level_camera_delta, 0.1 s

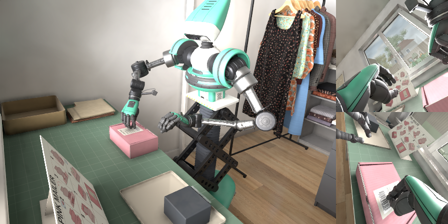R -162 592 1190, 0 100 4, -28 4 -96, 0, tips 10 43 119, 22 46 124, 3 51 125, -13 51 122, -27 53 109. L -13 535 1064, -70 42 -57, 33 91 26, 14, tips 15 -32 124, 21 -61 125, 4 -61 125, -12 -61 122, -27 -64 109. Base. Camera 1440, 1 39 92, 100 -3 0

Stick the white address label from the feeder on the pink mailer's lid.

R513503511501498499500t500498501i501503501m500500500r500500500l500501500 L504495474500499500501t500500500i500500500m500500500r500500500l500501500 B500500500
